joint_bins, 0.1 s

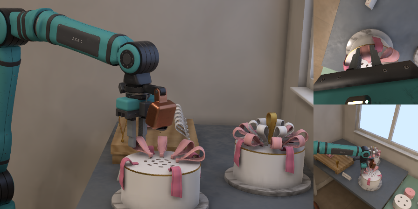R joints 58 9 91 0 80 8, 431 -582 146, 0 0 -100, 91 41 0, 23. Base. Camera 38 -1865 521, 32 93 -20, 95 -32 3

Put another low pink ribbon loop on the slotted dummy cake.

128 128 128 128 128 128 48 128 128 128
